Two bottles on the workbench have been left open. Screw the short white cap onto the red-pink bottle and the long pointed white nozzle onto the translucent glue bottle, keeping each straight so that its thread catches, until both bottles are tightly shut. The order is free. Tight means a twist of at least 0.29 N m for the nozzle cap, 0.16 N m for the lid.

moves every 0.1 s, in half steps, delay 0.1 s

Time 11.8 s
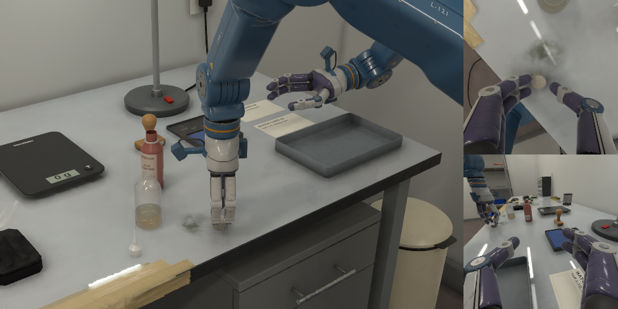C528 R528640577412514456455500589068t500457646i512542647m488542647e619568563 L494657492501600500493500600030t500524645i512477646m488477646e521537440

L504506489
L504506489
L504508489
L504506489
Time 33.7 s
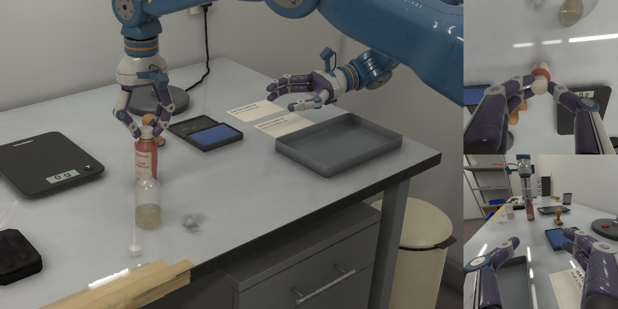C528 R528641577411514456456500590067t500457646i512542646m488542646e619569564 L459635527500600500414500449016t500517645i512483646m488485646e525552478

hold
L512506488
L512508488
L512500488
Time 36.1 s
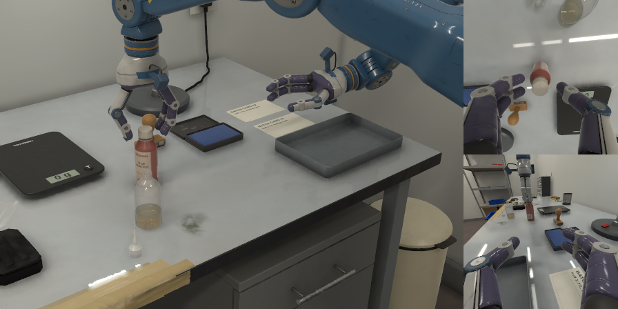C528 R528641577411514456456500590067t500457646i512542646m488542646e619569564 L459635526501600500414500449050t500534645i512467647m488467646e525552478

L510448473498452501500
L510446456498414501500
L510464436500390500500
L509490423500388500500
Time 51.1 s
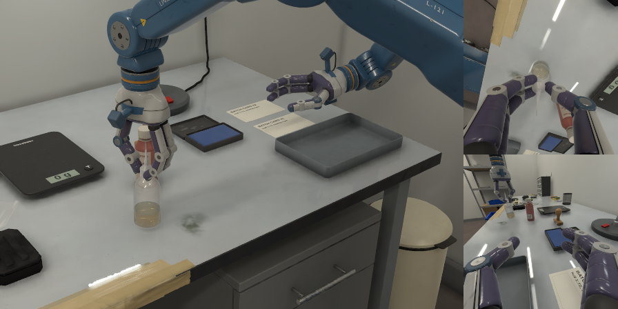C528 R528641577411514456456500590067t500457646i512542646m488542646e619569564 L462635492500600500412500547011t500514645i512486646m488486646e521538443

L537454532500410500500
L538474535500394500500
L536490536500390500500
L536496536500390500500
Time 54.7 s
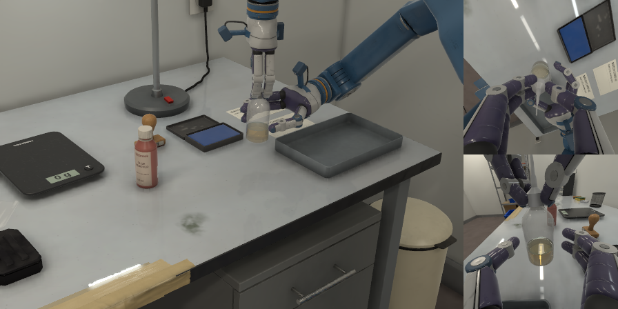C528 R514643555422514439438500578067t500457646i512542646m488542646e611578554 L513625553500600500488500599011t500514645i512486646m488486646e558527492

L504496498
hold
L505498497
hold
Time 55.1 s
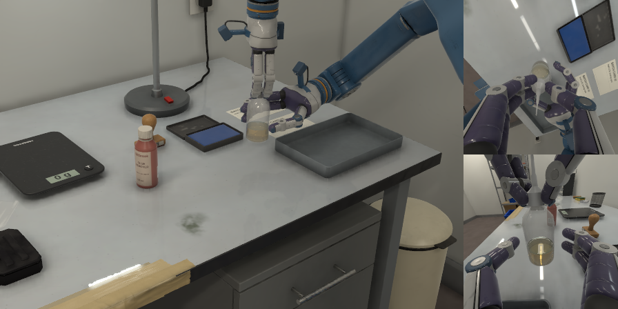C528 R514643555422514439438500578067t500457646i512542646m488542646e611578554 L513625554500600500488500599011t500514645i512486646m488486646e558527492

hold
hold
Rt500505500i500495500m500495500
hold
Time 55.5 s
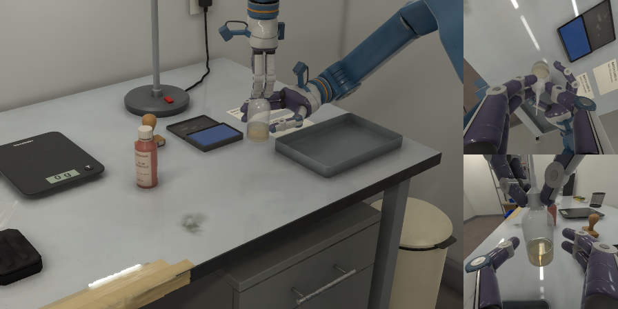C528 R514643555422514439438500578067t500457646i512542646m488542646e611578554 L513625554500600500488500599011t500514645i512486646m488486646e558527493

Rt500505500i500495500m500495500
Rt500505500i500495500m500495500
Rt500505500i500495500m500495500
Rt500505500i500495500m500495500
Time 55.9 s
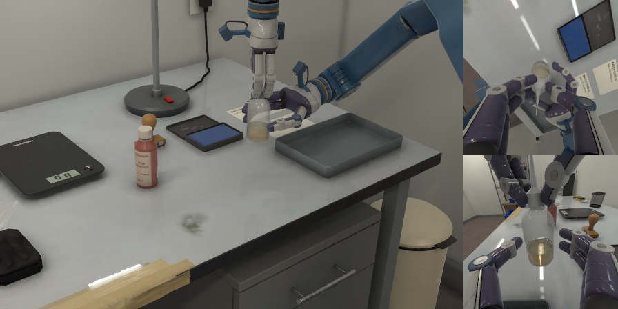C528 R514643555422514439438500578057t500462646i512537646m488536646e611578554 L513625554500600500488500599011t500514645i512486646m488486646e558527493

Rt500505500i500495500m500495500
Rt500505500i500495500m500495500
Rt500505500i500495500m500495500
Rt500505500i500495500m500495500
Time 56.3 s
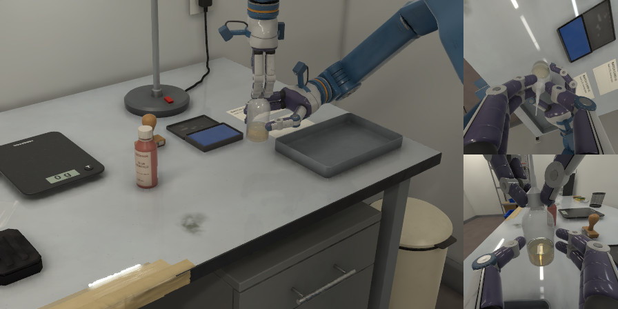C528 R514643555422514439438500578045t500468646i512531646m488531646e611578554 L513625554500600500488500599011t500514645i512486646m488486646e558527493

Rt500500499i500495500m500500501
Rt500503499i500499500m500498500
Rt500513496i500493498m500491498
Rt500522493i500486496m500484495
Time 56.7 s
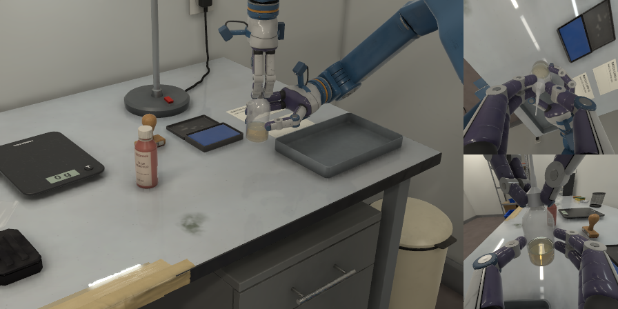C528 R514643555422514439438500578042t500469646i512528647m488529647e611578554 L513625554500600500488500599011t500514645i512486646m488486646e558527493

Rt500526491i500482494m500481494 L503498497500508500500
L503498497500530500500
L505498497500556500500
L505498497500584500500
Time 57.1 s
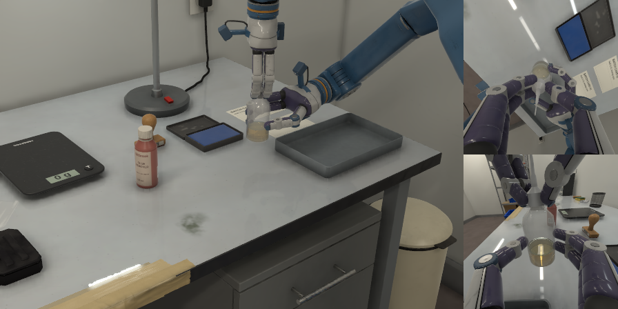C528 R514643555422514439438500578039t500471645i512527646m488528646e611578554 L513625554500600500497500600011t500514645i512486646m488486646e558527493

L507498497500604500500
L507498497500612500500
L506498495500612500500
L505498496500614500500
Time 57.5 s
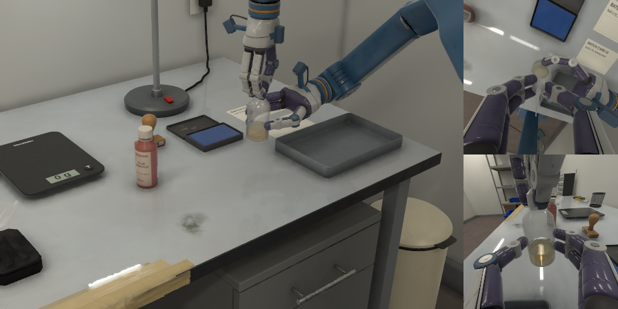C528 R514643555422514439438500578039t500471645i512527646m488528646e611578554 L513625554500600500561500579011t500514645i512486646m488486646e559527493

L505498496500612500500
L505498496500610500500
L506498493502612499500
L506498493502612499500
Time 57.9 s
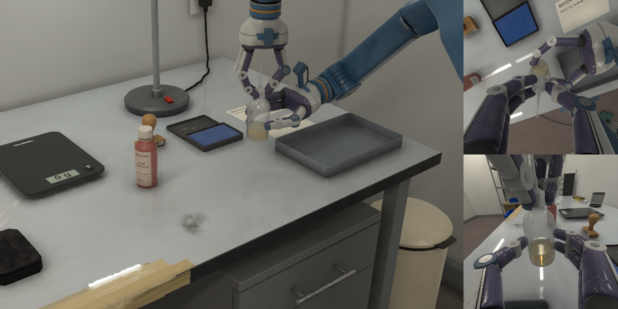C528 R514643555422514439438500578038t500472645i512527646m488528646e611578554 L514625553500600500600500509011t500514645i512486646m488486646e559526493

L504498494500612500500
L502498495500614500500
L502498495499614498500
L502498495499612498500
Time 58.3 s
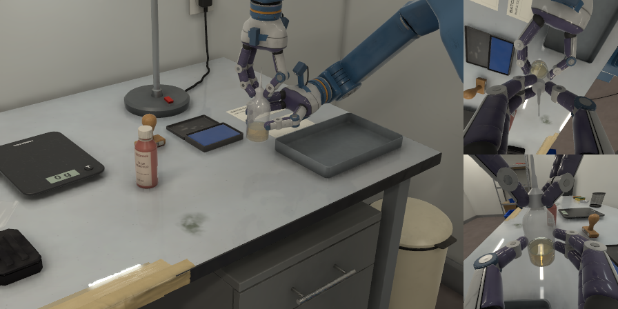C528 R514643555422514439438500578038t500471645i512527646m488528646e611578554 L514625553500600500574500433011t500514645i512486646m488486646e559526492

L501498493500612500500
L501498493500612500500
L502498495500608500500
L503498497500592500500
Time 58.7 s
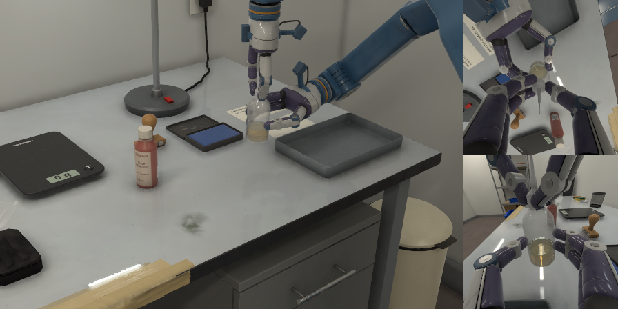C528 R514643555422514439438500578039t500471645i512527646m488528646e611578554 L513626552500600500513500401011t500514645i512486646m488486646e559526492

L503498497500580500500t500479490i500518492
L501498497500574500500
L500498496498570501500
L502498495498570501500
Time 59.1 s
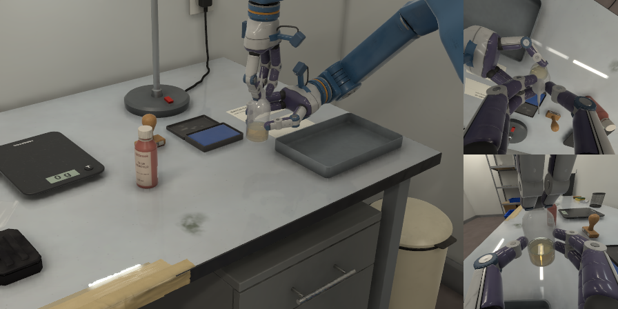C528 R514643555422514439438500578038t500471645i512527646m488528646e611578554 L513626552500600500444500417011t500514645i512487646m488486646e558526492

L503498497500572500500
L503498497500572500500
R506494493500500500500 L504498494500478500500m500514494
hold
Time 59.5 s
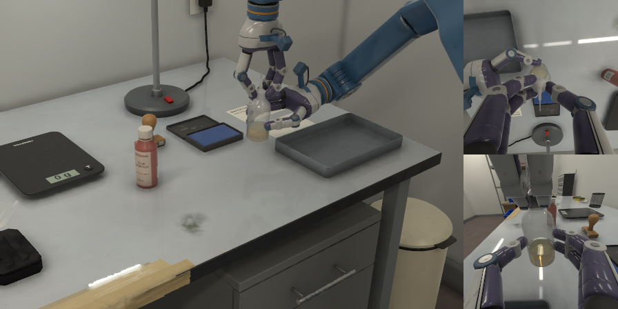C528 R514643555422514439438500579039t500471645i512526645m488527646e611577554 L513626552500600500414500449010t500514645i512486646m488489645e558526492

hold
R506494493
hold
L503498497500504500500
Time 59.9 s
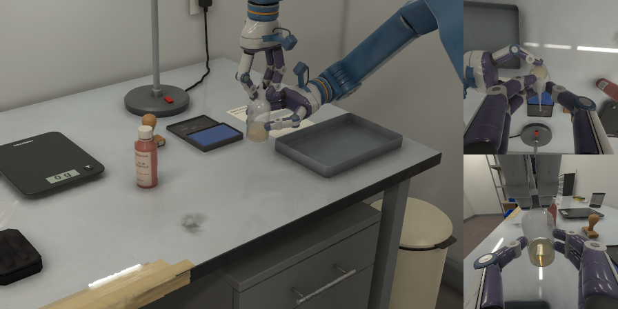C528 R514643555422514439438499579038t500471645i512526646m488527646e611577554 L513626552500600500423500437010t500514645i512485646m488488645e558526492

L503498497500518500500
L503498497500528500500
L503498497500528500500
L505498496500526500500
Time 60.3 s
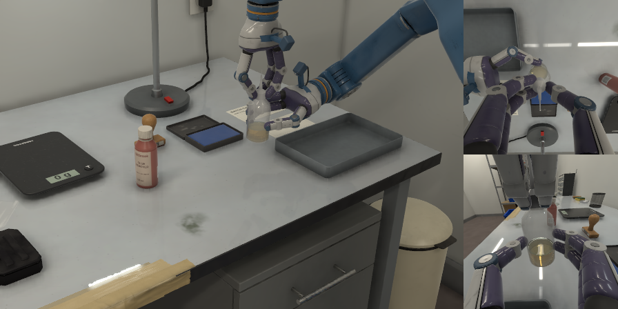C528 R514643555422514439438499579039t500471645i512526646m488527646e611577554 L512626552500600500416500446010t500514645i512485646m488489645e558526492

L505498496500522500500
L505496496500520500500
Ri500484496m500484496 L503496497500520500500i500521491m500512495
L503498497500518500500
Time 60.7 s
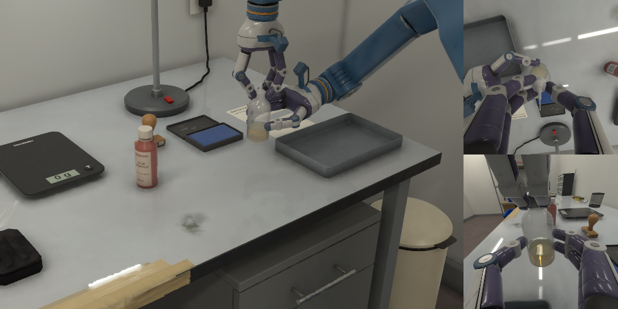C528 R514643555422514439439499579039t500470645i512526645m488527646e611577553 L512626552500600500408500460010t500514645i512485646m488490645e558526492

L505498496500514500500
L505498496500510500500
L504496494500508500500
L504496494498508501500
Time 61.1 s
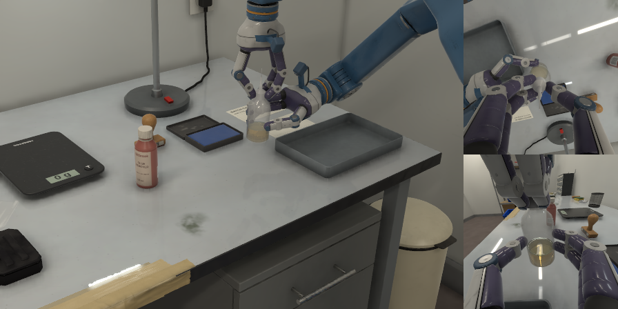C528 R514643555422514440439499579039t500470645i512526645m488527646e611577553 L512626552500600500405500469010t500514645i512485646m488490645e558526492

L505498496498508501500t500478489m500510495
L505498496500508500500
L505498496500508500500
L502498495500510500500
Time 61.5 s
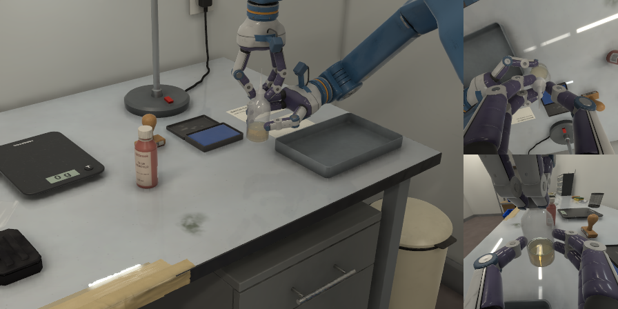C528 R514643555421514440439499579039t500470646i512526645m488527646e611577553 L512626552500600500404500473010t500514645i512485646m488490645e558526492

L505498496500510500500
L505498496500508500500
L505498496500508500500
L505498496500508500500
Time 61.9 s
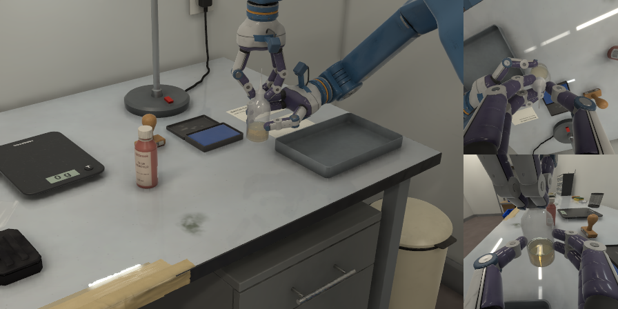C528 R514643555421514440439499579039t500470646i512525645m488527646e611577553 L512626552500600500403500478010t500514645i512484646m488490645e558526492

Li500522490m500509496
hold
hold
Lt500486494i500514494m500505498
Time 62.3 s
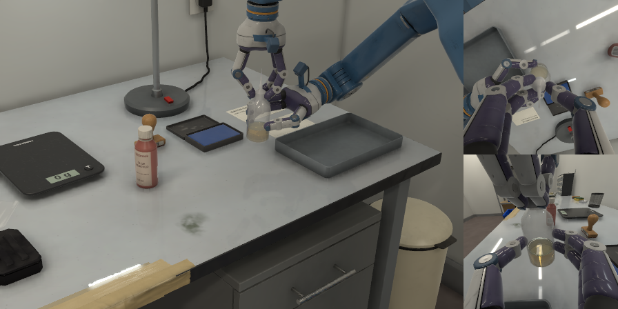C528 R514643555422514440439499579039t500470646i512526645m488527646e611577553 L512626552500600500402500480010t500514645i512484646m488491645e558526492

Lt500498499i500503499m500501499
Lt500502500i500499500m500498500
Lt500504500i500497500m500496500
Lt500507500i500493500m500489501
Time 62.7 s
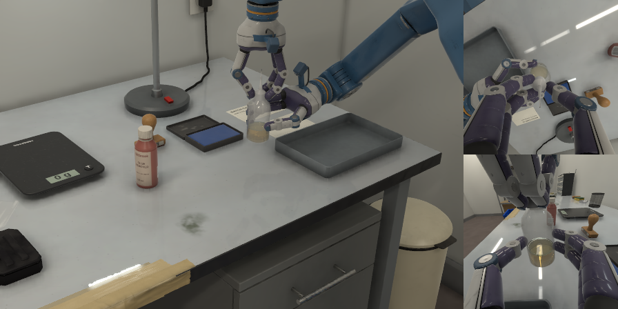C528 R514643555422515439439499579039t500470645i512526646m488527646e611577553 L512626552500600500402500481013t500516645i512483647m488490645e558526492

Lt500509500i500492500m500486502
Lt500507500i500496500m500486501
Lt500503500m500493501
Lm500498500
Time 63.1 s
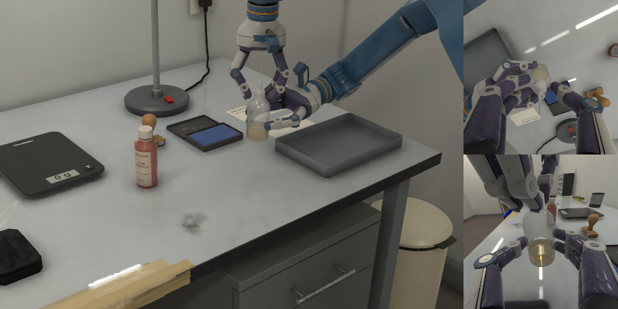C528 R514643555422514439438499579038t500471645i512527646m488528646e611577554 L512626552500600500402500481031t500525645i512476647m488478646e558526492

Lm500501500
L503498497500496500500m500502500
L502498495504488500500
L504498494506478499500
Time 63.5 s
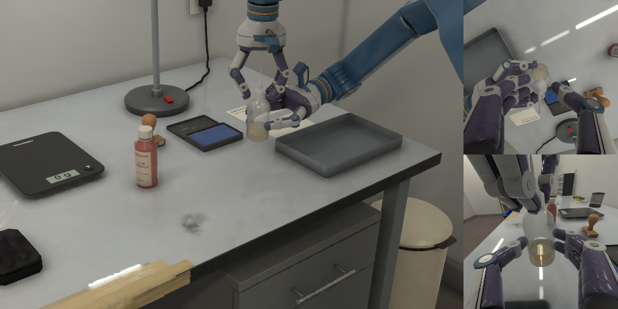C528 R514643555422514439438500579038t500471645i512527646m488528646e611577554 L512626552500600500402500480033t500525646i512476647m488476646e558526492

L505496491508470498500
L505496491508466498500
L505498491508464498500
L506498493506470499500
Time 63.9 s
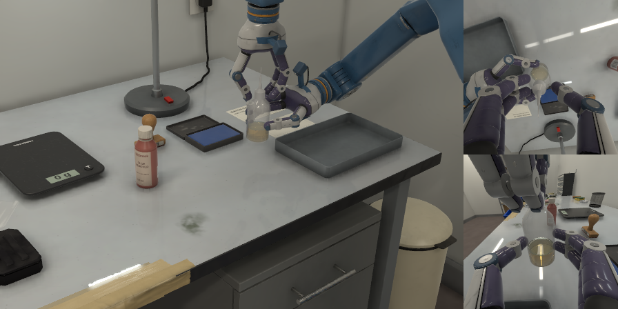C528 R514643555422514439438500579038t500471645i512527646m488528646e611577554 L513626551500600505408502461032t500525646i512476647m488477646e558524490

L505498496504484500500
hold
hold
L502498499t500496500i500504500m500503500
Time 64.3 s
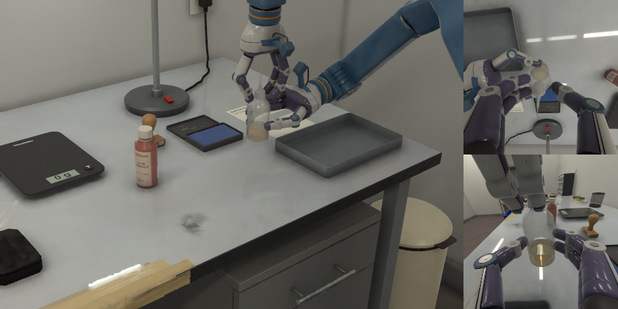C528 R514643555422514439438500579038t500471645i512527646m488528646e611577554 L513626551500600508414504448032t500525646i512476647m488477646e558523488

L500498500t500495500i500505500m500504500
Lt500495500i500505500m500504500
L502496499t500495500i500505500m500504500
Lt500495500i500505500m500504500
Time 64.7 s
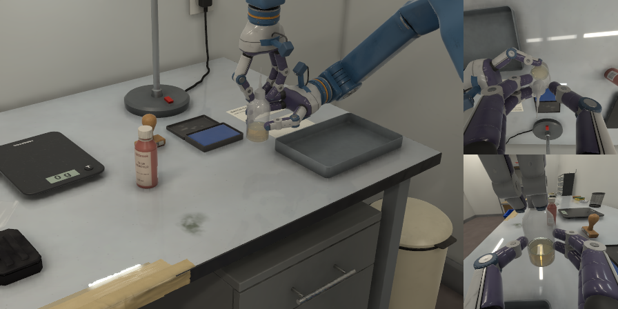C528 R514643555422514439438500579038t500471645i512527646m488528646e611577554 L513626551500600508414504449024t500521645i512480647m488480646e558523489

Lt500495500i500505500m500504500
Lt500495500i500505500m500505500
Lt500500499i500505500m500499500
Lt500501500i500505500
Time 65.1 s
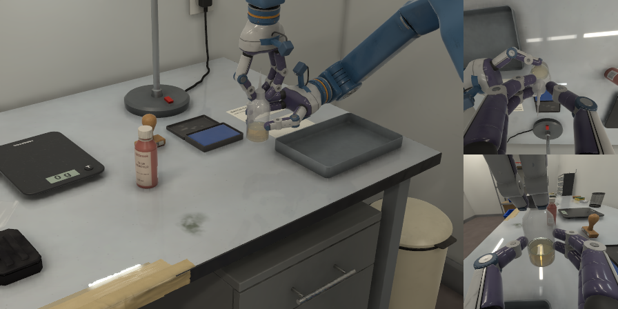C528 R514643555422514439438500579038t500471645i512527646m488528646e611577554 L513626552500600508414504449015t500516646i512485647m488483647e558523489

Lt500495498i500503498m500504498
Ri500482494 Lt500485494i500508496m500511496
Lt500484494i500508496m500512497
L503498497t500484494i500511496m500513496
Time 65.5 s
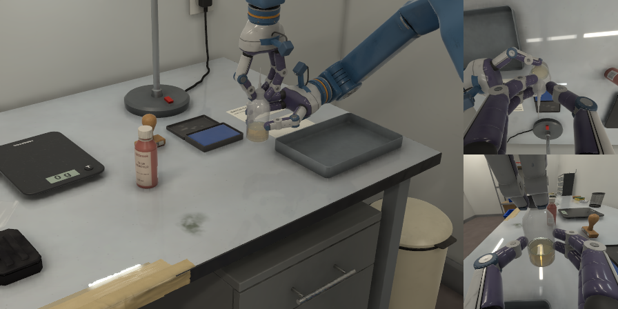C528 R514643555422514439438500579038t500471645i512527646m488528646e611577554 L513626552500600508414504449013t500515645i512488646m488483646e558523489

Lt500484493i500512495m500514495
hold
hold
L503498497500502500500
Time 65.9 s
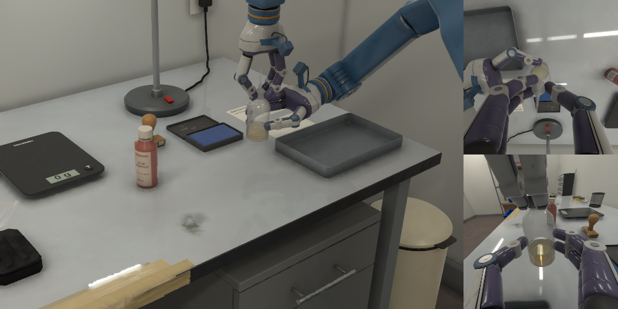C528 R514643555422514439438500579038t500471645i512527646m488528646e611577554 L513626551500600508414504449011t500514645i512488646m488483647e558523489

L503498497500508500500
L503498497500514500500
L503498497501516502500
L504498498501516502500
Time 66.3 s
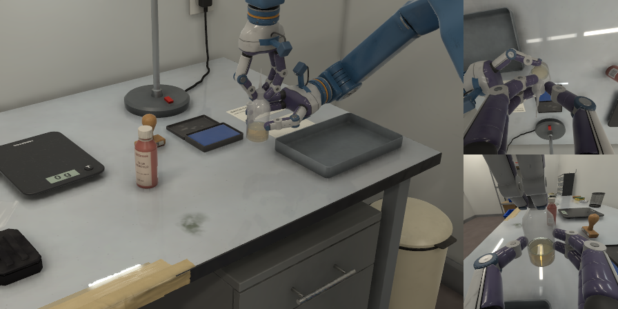C528 R514643555422514439438500579038t500471645i512527646m488528646e611577554 L513626551500600508412504453011t500514645i512488646m488483646e558523489

L504498498501514502500t500484492m500515494
L503498497500512500500t500481491i500514494m500517493
L501498497500510500500t500479490i500516493m500518493
L501498497501510502500t500479489m500519492
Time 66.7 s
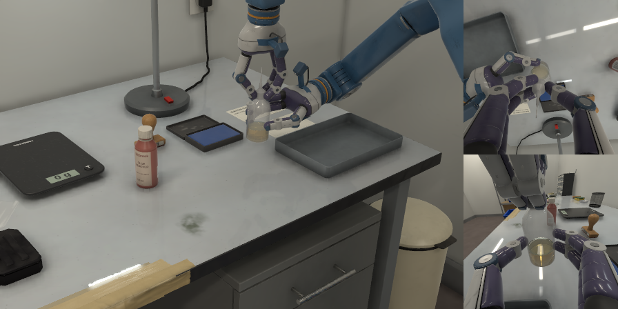C528 R514643555422514439438500579038t500471645i512527646m488528646e611577554 L513626552500600508407503462011t500514645i512488646m488484646e558523489

L503496497499510503500
L503496497499510503500
L503498497500508500500
L503498497500508500500
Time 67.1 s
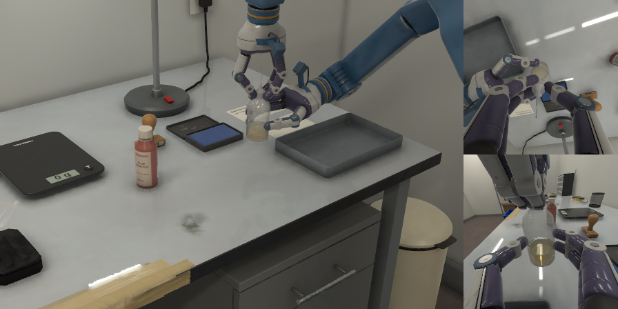C528 R514643555422514439439500579038t500471645i512527646m488528646e611577554 L512626552500600508405502469010t500513645i512489646m488484646e558523489

L503498497500510500500
L503496497501510502500
L503496497501508502500
hold
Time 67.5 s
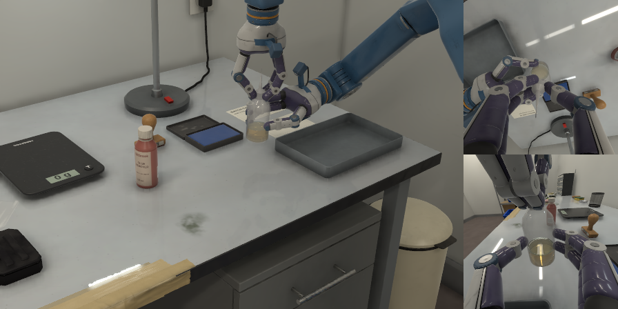C528 R514643555422514439439500579038t500471645i512526646m488528646e611577554 L512626552500600508403502474010t500513644i512489646m488484646e558523489

L503498497500504500500
L504498498500504500500
L504498498500504500500
L503496497500504500500
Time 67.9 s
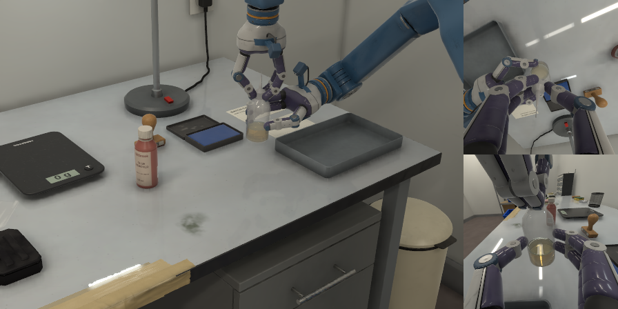C528 R514643555422514440439499579038t500471645i512526646m488528646e611577553 L512626552500600508403502476010t500513644i512489646m488484646e558523489

L503496497501506502500
hold
L503498497500504500500
L503498497500504500500
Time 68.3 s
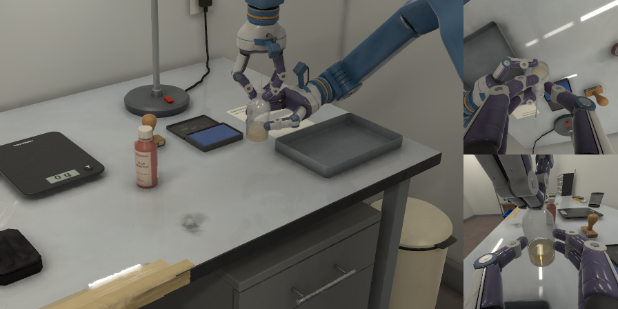C528 R514643555422514440439500579038t500471645i512526646m488528646e611577553 L512626552500600508402502478010t500513644i512489646m488484646e558523489

L503498497500506500500
L503496497
L503496497500504500500
L503496497501504502500
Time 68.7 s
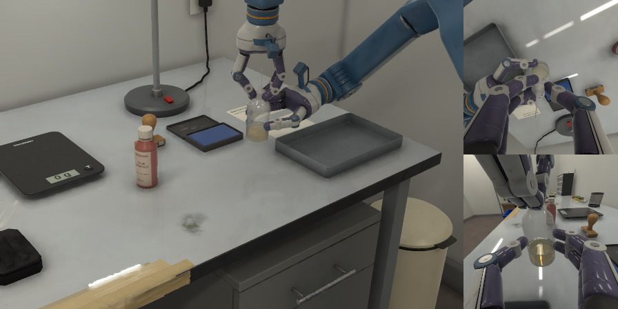C528 R514643555422514440439500579038t500471645i512526646m488527646e611577553 L512626552500600508402502480010t500513644i512489646m488484646e558523489

L503498497501506502500
Lt500480491m500520492
L503496497498506501500
hold
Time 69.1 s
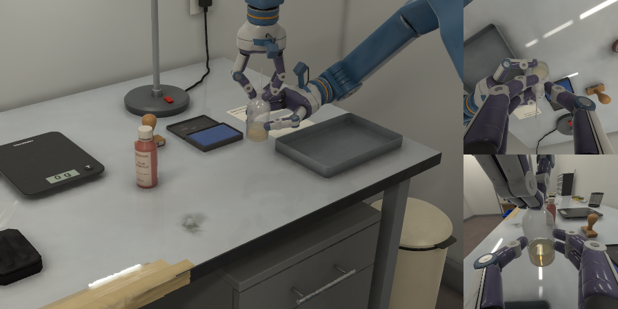C528 R514643555421514440439499579038t500471645i512526646m488527646e611577553 L512626552500600509402501482010t500513644i512489646m488484646e558523489

L503498497500504500500
L503498497500504500500
L503498497500506500500
L503496497501506502500
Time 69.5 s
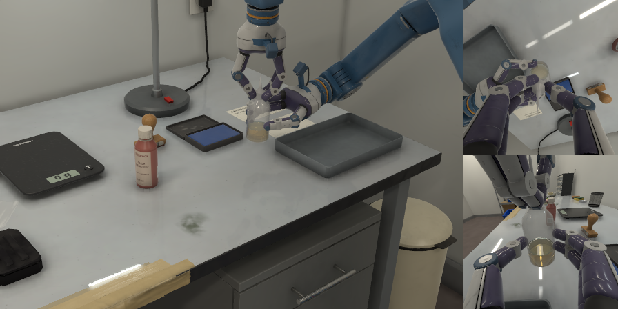C528 R514643555421514440439500579038t500471645i512526646m488527646e611577553 L512626552500600508401501484010t500513645i512489646m488484646e558524489

L503496497501506502500
hold
L503498497500504500500
R506494493500500500500 L503498497500500500500
